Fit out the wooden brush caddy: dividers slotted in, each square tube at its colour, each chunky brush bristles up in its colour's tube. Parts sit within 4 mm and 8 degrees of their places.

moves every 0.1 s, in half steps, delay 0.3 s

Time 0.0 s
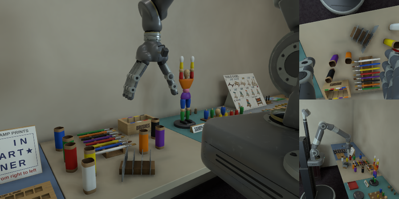C511 R500529440500600500407500463152t500408676i530590678m500590678r470590678e552411371

hold
Ri500503499r500503499
Ri500513494r500513494
Ri500520490r500520490
Ri500527483r500527483
Ri500521485r500521485
Ri500514489r500514489
Ri500507494r500507494
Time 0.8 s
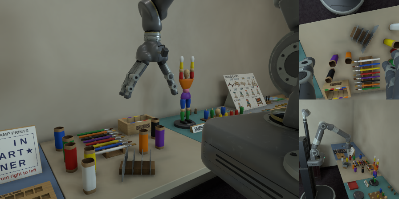C511 R500529440500600500407500463152t500408676i530606671m500590678r470606671e552411371

hold
Rt500501500m500499500
R495500489500498500500t500509500m500491500
R486500471500494500500t500512500m500488500
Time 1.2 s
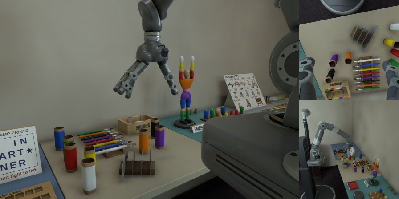C511 R500529440500600500407500463152t500407676i530623658m500590678r470623658e552411371

R472500445500486500500t500511499m500489499
R459500422500480500500t500509499m500490499
R451498405500478500500t500507500m500489500
R449498398500476500500t500507500m500488500
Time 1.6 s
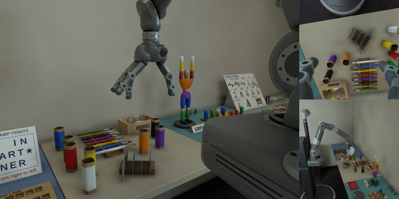C511 R498529435500600500408500460139t500417676i530624657m500579679r470624657e552410370

R447500399500476500500t500507500m500488500
R450500404498478501500t500507500m500488500
R459500422498482501500t500508500m500488500
R471500443498486501500t500508499m500488500
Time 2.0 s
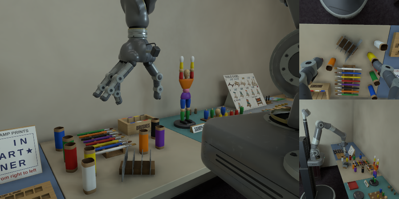C511 R487529414500600501417500444116t500426676i530625657m500566678r470625657e552408361

R484500468497492499500t500509500m500488500
R494500487t500509500m500488500
R499500498500500500500t500510500m500488500
Rt500510500m500488500
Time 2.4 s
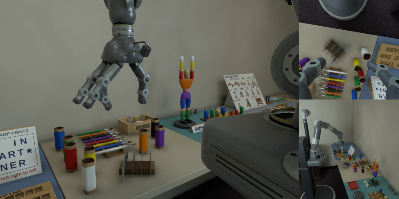C511 R479529398500600500425500434093t500435676i530625657m500551678r470625657e552407357

Rt500510500m500488500
Rt500510500m500488500
Rt500511500m500488500 B500500498
Rt500512500m500488500 B501500493
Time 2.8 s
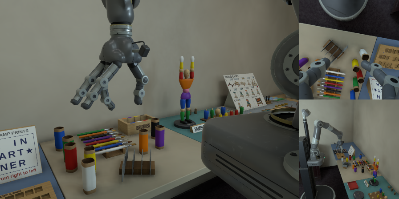C511 R479529398500600500425500434068t500445676i530625657m500537678r470625657e551407356

Rt500512500m500489500 B502500485
Rt500512500m500495500 B504500477
R501500502t500513500m500496500 B505500470
Rt500513500 B505500464
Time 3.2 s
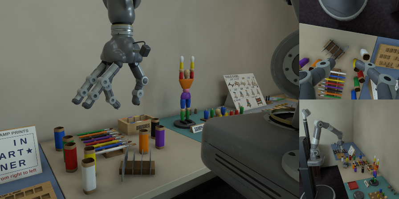C511 R480529399500600500424500435041t500458676i530625657m500522678r470625657e552407357

R501500502t500513500 B506500457
Rt500502499m500497499 B507500451
R501500502t500506498i500497503m500489496r500497503 B508500445
Rt500505500i500501500m500501500r500501500 B509500440
